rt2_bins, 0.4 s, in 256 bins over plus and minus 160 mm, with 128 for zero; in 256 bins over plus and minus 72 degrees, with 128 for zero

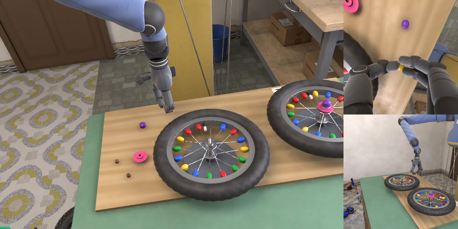R 531 -229 84, 0 0 -100, -100 -8 0, 2, tips 0 -15 158, 15 4 158, -15 15 161. Camera 1359 -313 789, -74 9 -67, 22 97 -11

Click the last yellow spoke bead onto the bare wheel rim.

0 160 157 148 127 128 173 255 128 128 128 128 128 128 128 128 128
